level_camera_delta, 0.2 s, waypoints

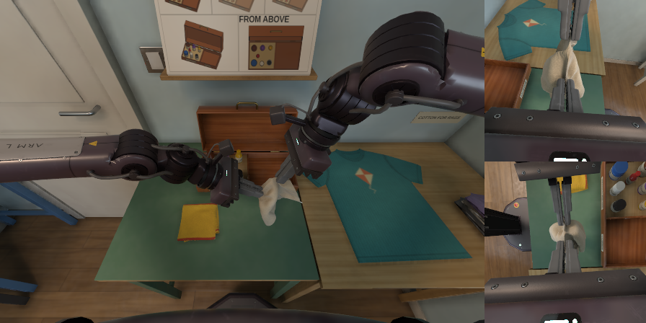R 92 339 256, -33 94 -2, -4 0 100, 2. L 39 399 253, 82 56 3, 4 0 -100, 3. Base. Head 0 48. Camera 1431, 0 75 67, 100 0 0

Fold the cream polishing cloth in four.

R501500500500500501499 L502500500500500500525 B500500500
